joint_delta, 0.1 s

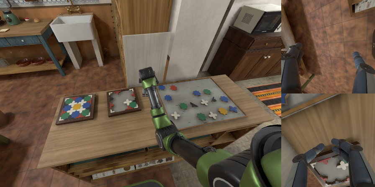R joints -7 32 91 -13 -86 -162, 681 -173 865, -2 1 -100, -97 25 2, 18, tips 0 -18 145, 12 16 147, -12 17 146. L joints 73 -20 119 0 -112 -1, 166 492 650, 13 42 -90, -27 -85 -44, 126, tips 0 75 145, 12 -74 147, -12 -74 146. Torso joints 494. Base. Head -12 47. Camera 111 -16 1499, 66 -14 -73, -21 -98 0

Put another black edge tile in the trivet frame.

R585446590497463496501t500500500i500500500m500500500 L499500500500500501500t500500500i500500499m500500500 B500500500
